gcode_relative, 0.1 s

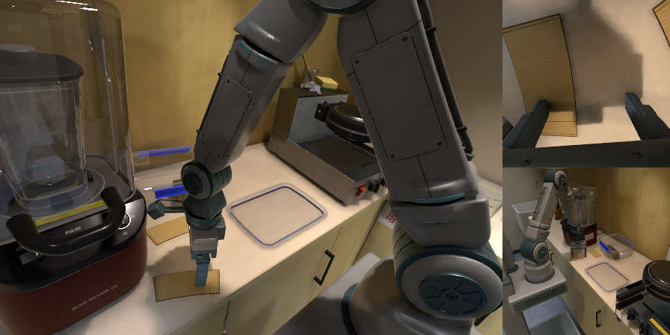R 392 160 14, -1 1 -100, 90 -44 -1, 85. Camera 60 392 504, 60 -62 -51, -64 -75 16

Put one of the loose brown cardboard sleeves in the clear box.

G91 G1 X-0.3 Y0.4 Z5.3 A0.0 B0.0 C0.0 S84.9
